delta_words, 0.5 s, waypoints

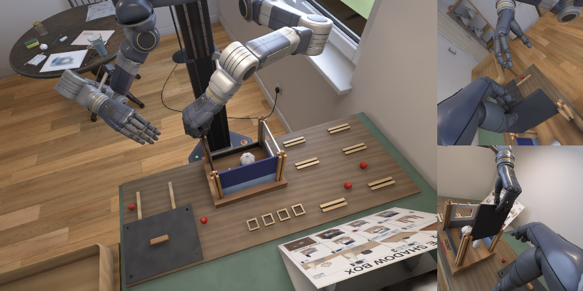R -291 552 481, 41 91 -2, 73 -34 -60, 96, tips 15 -12 123, 21 106 124, 4 106 125, -13 107 122, -28 104 102. L -114 533 442, -3 100 -3, 97 3 25, 0, tips 15 -38 124, 24 -53 125, 6 -53 125, -10 -43 56, -22 -41 51. Base. Camera 1708, -10 80 59, 99 12 0

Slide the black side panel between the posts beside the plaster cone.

R right 0 tipaway 0 L right 1 down 73 tipaway 0 close 1t500489496i498505498m500507496r500500500l501501501 B500500500
